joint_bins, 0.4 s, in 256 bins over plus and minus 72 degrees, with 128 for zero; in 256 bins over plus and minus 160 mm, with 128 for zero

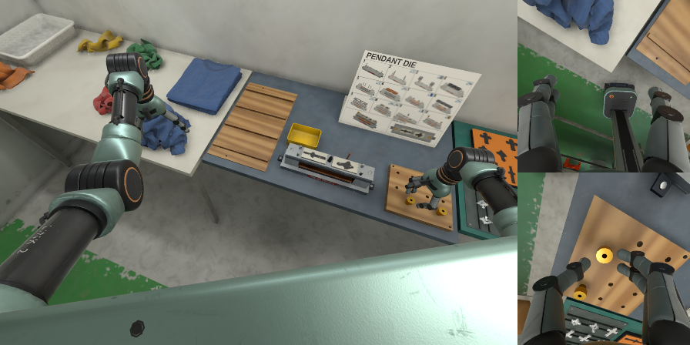R joints -4 52 69 55 -74 -19, 366 -602 71, 0 0 -100, 100 2 0, 37, tips 0 -28 146, 12 26 147, -12 27 147. L joints 51 0 48 0 -99 90, 657 237 219, 0 0 -100, 0 -100 0, 126, tips 0 75 145, 12 -74 147, -12 -74 147. Torso joints 863. Base. Camera 121 -11 807, 50 -7 -87, -14 -99 0

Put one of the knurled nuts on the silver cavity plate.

130 124 123 125 131 125 75 128 128 128 128 128 128 128 128 128 128 128 128 128 128 128 255 128 128 128 128 128 128 128 128 128 128 128 128 128
